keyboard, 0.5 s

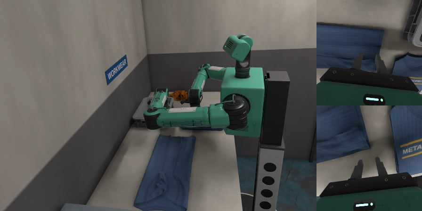R 182 878 1537, 1 100 -1, 31 1 95, 37. L -32 846 1527, 0 100 0, 31 0 95, 36. Base. Camera 1016, -4 43 90, 100 9 0

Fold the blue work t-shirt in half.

R> a12 f22 s1 k2 q3 j1 z4 L> a8 f26 w20 k2 q3 z3
